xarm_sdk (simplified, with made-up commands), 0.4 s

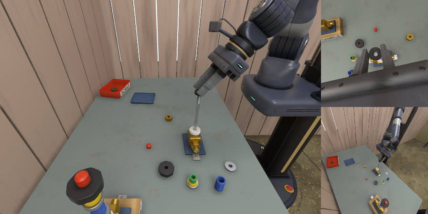R 469 301 228, 63 7 -77, 11 -99 0, 28. Base. Camera 567 711 444, 4 -83 -56, -100 -2 -3
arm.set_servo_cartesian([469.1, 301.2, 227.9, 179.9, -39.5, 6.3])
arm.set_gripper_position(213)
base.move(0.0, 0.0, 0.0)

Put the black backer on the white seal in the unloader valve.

arm.set_servo_cartesian([469.2, 301.3, 221.2, 179.9, -39.5, 6.3])
arm.set_gripper_position(5)
base.move(-0.1, 0.1, 0.0)
